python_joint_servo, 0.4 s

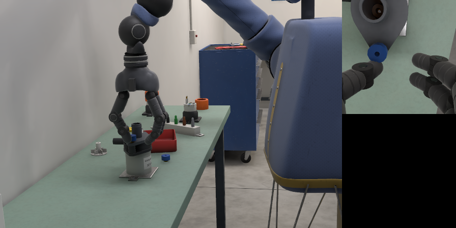R joints 136 -8 -107 103 -54 38 34, 529 301 127, 0 0 -100, -99 13 0, 39, tips 0 -34 178, 15 27 178, -15 27 178. Torso joints 506. Base. Camera 338 1512 435, 9 -98 -20, -100 -8 -4
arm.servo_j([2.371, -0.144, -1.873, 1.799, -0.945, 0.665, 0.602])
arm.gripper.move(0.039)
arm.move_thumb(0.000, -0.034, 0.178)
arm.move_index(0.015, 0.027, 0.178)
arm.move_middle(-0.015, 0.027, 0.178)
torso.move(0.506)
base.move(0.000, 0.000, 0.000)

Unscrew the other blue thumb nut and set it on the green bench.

arm.servo_j([2.378, -0.103, -1.859, 1.875, -0.936, 0.648, 0.635])
arm.gripper.move(0.027)
arm.move_thumb(0.000, -0.023, 0.176)
